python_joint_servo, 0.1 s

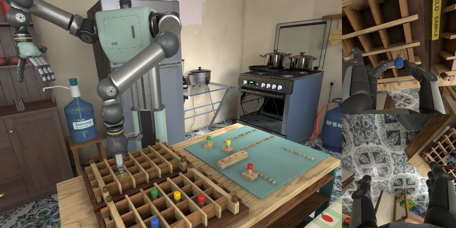R joints 133 46 -128 115 -74 24 63, 484 -270 441, 0 0 -100, 0 100 0, 126, tips 0 -75 145, 23 74 147, 0 74 147, -23 74 147. L joints 75 16 -109 60 -64 2 -17, 579 132 101, -6 -3 -100, 89 45 -7, 15, tips 0 17 144, 23 -87 141, 0 -16 146, -23 -78 145. Torso joints 927. Base. Camera 1210 511 542, -92 -24 -32, -23 97 -6
right.servo_j([2.323, 0.795, -2.230, 2.003, -1.285, 0.419, 1.098])
right.gripper.move(0.126)
right.move_thumb(0.000, -0.075, 0.145)
right.move_index(0.023, 0.074, 0.147)
right.move_middle(0.000, 0.074, 0.147)
right.move_ring(-0.023, 0.074, 0.147)
left.servo_j([1.304, 0.274, -1.899, 1.039, -1.114, 0.040, -0.303])
left.gripper.move(0.015)
left.move_thumb(0.000, 0.017, 0.144)
left.move_index(0.023, -0.087, 0.141)
left.move_middle(0.000, -0.016, 0.146)
left.move_ring(-0.023, -0.078, 0.145)
torso.move(0.927)
base.move(0.000, 0.000, 0.000)

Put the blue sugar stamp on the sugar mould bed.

left.servo_j([1.294, 0.266, -1.904, 1.020, -1.104, 0.041, -0.312])
left.gripper.move(0.000)
left.move_thumb(0.000, 0.000, 0.136)
left.move_index(0.023, -0.089, 0.141)
left.move_middle(0.000, 0.012, 0.132)
